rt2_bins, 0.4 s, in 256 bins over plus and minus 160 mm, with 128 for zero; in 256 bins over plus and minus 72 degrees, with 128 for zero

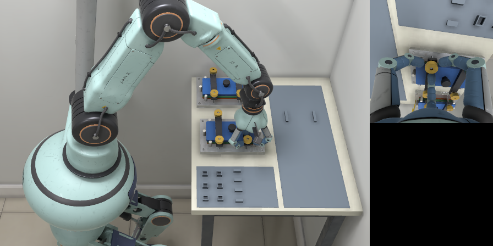R 386 59 48, 0 0 -100, -91 40 0, 33, tips 0 -24 132, 21 12 133, -21 13 133. Base. Camera 194 -843 1209, 0 64 -77, 100 -1 -1

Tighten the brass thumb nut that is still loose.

0 127 128 129 128 128 127 216 128 132 129 123 125 128 131 126 128 128 128 128
